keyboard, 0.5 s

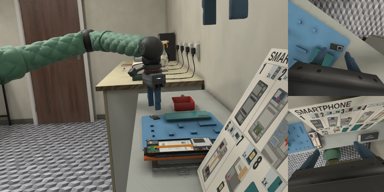R 113 -29 383, 0 100 0, 4 0 -100, 110. L 24 242 930, 0 100 -1, -33 1 94, 59. Camera 1147, -1 22 98, 100 6 0

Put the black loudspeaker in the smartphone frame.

L> d1 f9 w3
